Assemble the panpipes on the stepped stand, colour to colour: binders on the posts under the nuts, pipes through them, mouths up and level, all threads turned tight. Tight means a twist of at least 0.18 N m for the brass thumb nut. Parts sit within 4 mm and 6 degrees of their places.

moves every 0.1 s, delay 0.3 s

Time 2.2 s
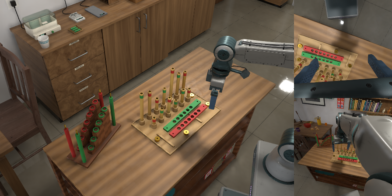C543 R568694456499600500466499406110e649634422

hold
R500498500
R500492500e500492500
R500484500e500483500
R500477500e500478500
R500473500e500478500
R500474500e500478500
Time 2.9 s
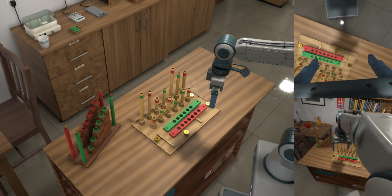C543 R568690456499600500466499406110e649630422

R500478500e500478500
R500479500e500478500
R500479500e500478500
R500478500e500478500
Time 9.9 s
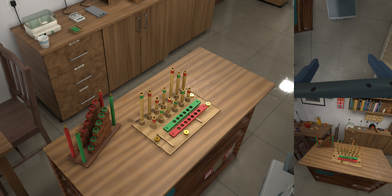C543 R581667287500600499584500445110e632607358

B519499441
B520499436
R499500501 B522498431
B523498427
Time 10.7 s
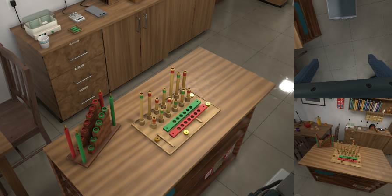C543 R540667303500600499557499418110e616607349

B527498415
B527497413
B528497412
B528497413
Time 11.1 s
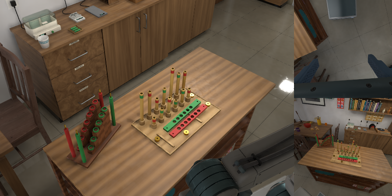C543 R522667318499600499538499408110e604607347

B528497415
B528497414
B528497415
B527497416
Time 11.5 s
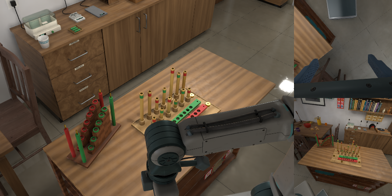C543 R504667341499600499513499401110e591607348

B526497418
B525497421
B525497423
B524498426
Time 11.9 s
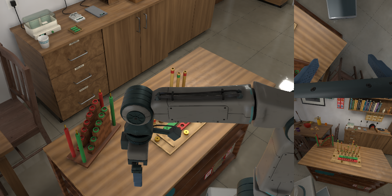C543 R494667368499600500487499401110e579607352

B523498429
B522498432
B520498434
B519498440
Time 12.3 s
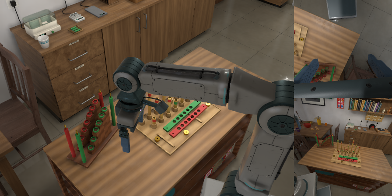C543 R490667393499600500465499406110e570607358

B517498444
B516498449
B514498454
R500500499 B513498460
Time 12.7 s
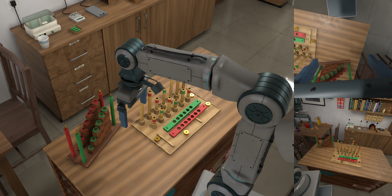C543 R491667416499600500446499416110e563607365

B511498466
B509498472
B507498478
B505499483
